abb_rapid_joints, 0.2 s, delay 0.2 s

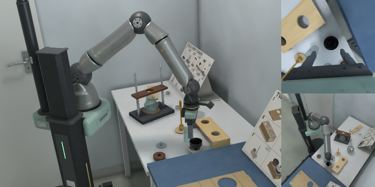R joints 68 48 -18 101 24 35 -20, 116 -516 104, -1 2 -100, -99 -16 0, 82. Torso joints 550. Base. Camera -1237 -926 954, 82 40 -41, 40 -91 -9
MoveAbsJ [67.8,48.5,-18.3,101.1,23.7,35.4,-19.5], vmax, fine, tool0;
g_MoveTo 82.3;
Set_torso [549.6];
Set_base [0.0,0.0,0.0];

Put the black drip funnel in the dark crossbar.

MoveAbsJ [70.0,52.0,-17.9,97.4,25.1,34.7,-19.1], vmax, fine, tool0;
